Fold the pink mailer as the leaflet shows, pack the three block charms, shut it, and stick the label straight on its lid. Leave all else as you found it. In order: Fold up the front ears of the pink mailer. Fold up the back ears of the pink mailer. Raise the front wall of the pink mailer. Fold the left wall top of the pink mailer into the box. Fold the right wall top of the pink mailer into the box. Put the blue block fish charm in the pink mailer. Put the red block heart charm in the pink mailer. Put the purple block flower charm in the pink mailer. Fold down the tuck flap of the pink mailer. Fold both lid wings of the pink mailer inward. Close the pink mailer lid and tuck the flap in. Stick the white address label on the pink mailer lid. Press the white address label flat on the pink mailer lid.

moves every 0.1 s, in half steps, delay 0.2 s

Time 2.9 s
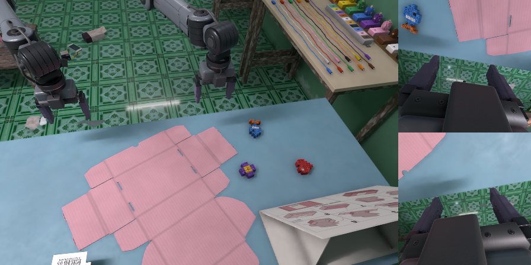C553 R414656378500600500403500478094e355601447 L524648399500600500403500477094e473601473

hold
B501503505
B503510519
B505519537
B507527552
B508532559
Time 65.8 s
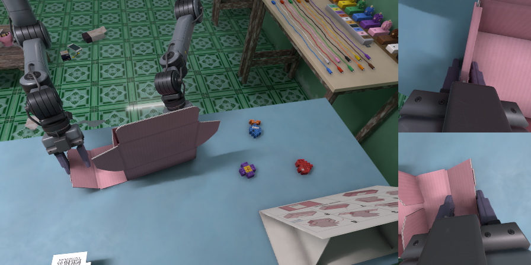C553 R426673348524589461409507460045e369633448 L506684382532588466410516459023e502624490

R511498510500500500496
R503502505
R498502505500498500496
R497502504
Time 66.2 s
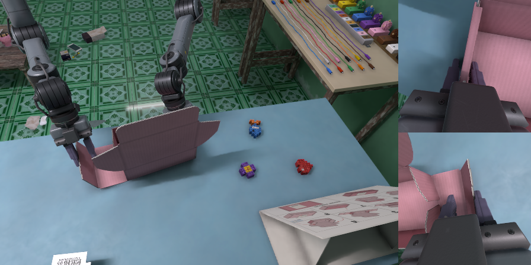C553 R430671349524589461409507460037e368632447 L506684382532588466410516459023e502624490

R497504504502500499496
hold
R500502504500500500496
hold
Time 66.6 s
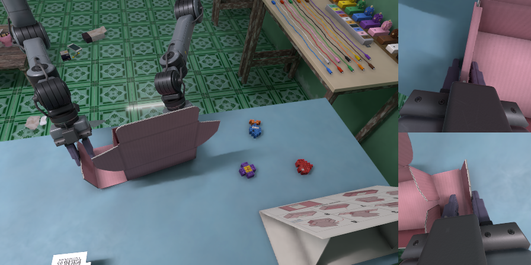C553 R430671349524589461409507460029e369632447 L506684382532588466410516459023e502624490

R497502504500500500496
hold
R497502504500500500496
hold
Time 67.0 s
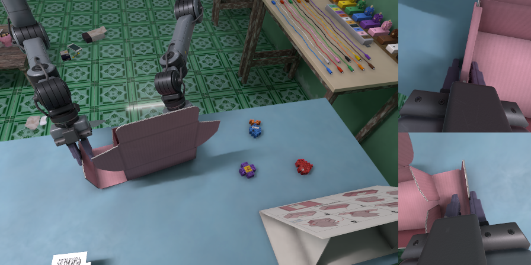C553 R430670349524589461409507460022e369632447 L506684382532588466410516459023e502624490

R497504504500500500496
hold
R498502505500500500496
R500502504
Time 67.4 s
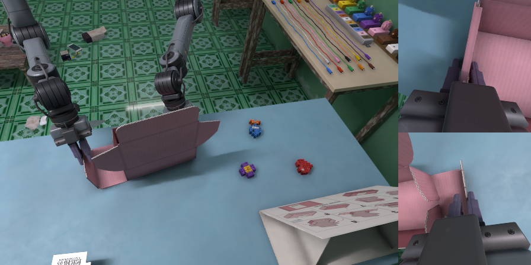C553 R430671349524589461409507460014e369632447 L506684382532588466410516459023e502624490

R498504505500500500497
R497504504
R497502504502500499497
hold
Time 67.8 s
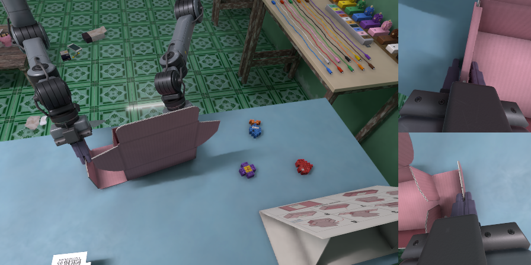C553 R430671349524589461409507460004e368633447 L506684382532588466410516459023e502624490

hold
R497498504
R503476505
R511452508499498503506
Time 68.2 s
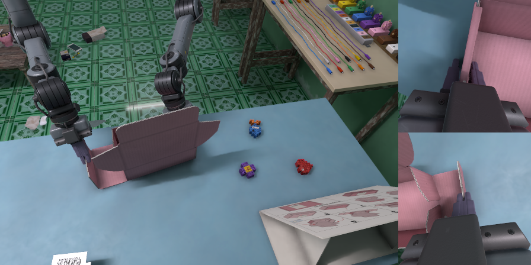C553 R430670349525589461409508460002e369633448 L506684382532588466410516459023e502624490

R525438515
R539434521
R558442528
R572452535502496495513
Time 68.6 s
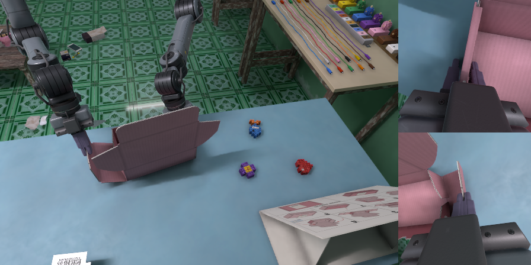C553 R435658351522589460408505461002e367632442 L506684382531589466410516459024e502625491

R555472527
R511494510500500496515
R459502488495500494500
R423502473489500492500
